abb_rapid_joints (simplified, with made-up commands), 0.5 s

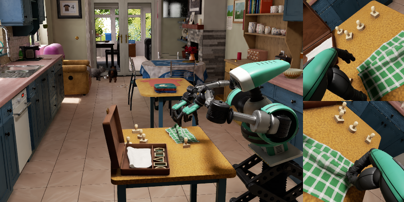R joints 72 115 -55 127 101 -46 11, 446 -388 70, 0 10 -99, 99 13 1, 0, tips 15 41 124, 24 47 125, 6 52 125, -10 43 56, -22 42 51. L joints 120 -4 -84 98 67 -94 101, 426 -193 114, -4 -10 -99, -100 4 4, 86, tips 15 5 124, 23 -95 126, 6 -98 125, -10 -40 66, -22 -39 60. Torso joints 121. Base. Camera 881 1632 714, -13 -96 -24, -99 13 0
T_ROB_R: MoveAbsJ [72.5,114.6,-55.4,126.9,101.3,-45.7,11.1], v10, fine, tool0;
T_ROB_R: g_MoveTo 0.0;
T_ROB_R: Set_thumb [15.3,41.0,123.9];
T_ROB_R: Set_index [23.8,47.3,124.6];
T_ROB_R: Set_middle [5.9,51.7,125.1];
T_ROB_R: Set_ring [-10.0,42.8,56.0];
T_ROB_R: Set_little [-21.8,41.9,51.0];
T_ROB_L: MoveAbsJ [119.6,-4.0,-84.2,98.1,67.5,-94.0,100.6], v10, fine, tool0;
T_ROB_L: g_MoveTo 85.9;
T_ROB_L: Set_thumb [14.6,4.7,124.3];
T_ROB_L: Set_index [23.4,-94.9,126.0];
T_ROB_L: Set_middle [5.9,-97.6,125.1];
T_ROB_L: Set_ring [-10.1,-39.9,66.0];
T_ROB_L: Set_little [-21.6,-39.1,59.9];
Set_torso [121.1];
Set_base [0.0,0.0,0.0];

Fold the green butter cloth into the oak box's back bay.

T_ROB_R: Set_thumb [16.4,53.3,119.2];
T_ROB_R: Set_index [21.5,41.9,122.9];
T_ROB_R: Set_middle [5.9,46.0,122.3];
T_ROB_R: Set_ring [-10.1,43.1,55.8];
T_ROB_R: Set_little [-21.5,41.9,50.9];
T_ROB_L: MoveAbsJ [110.9,-4.4,-84.1,86.5,74.3,-90.2,90.2], v150, fine, tool0;
T_ROB_L: g_MoveTo 66.8;
T_ROB_L: Set_thumb [15.7,-10.0,124.5];
T_ROB_L: Set_index [23.5,-89.2,125.3];
T_ROB_L: Set_middle [5.9,-88.5,125.2];
T_ROB_L: Set_ring [-10.0,-39.9,64.6];
T_ROB_L: Set_little [-21.5,-39.1,58.5];
